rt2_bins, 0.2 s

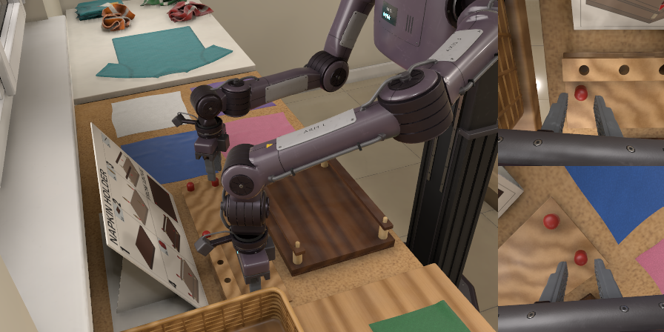R 555 -137 51, 0 0 -100, -57 -82 0, 35. L 586 271 52, 0 0 -100, -9 -100 0, 34. Base. Camera 763 900 814, -23 -78 -58, -95 32 -5

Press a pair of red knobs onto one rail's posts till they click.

0 128 128 125 128 128 128 174 128 128 125 128 128 128 176 128 128 128
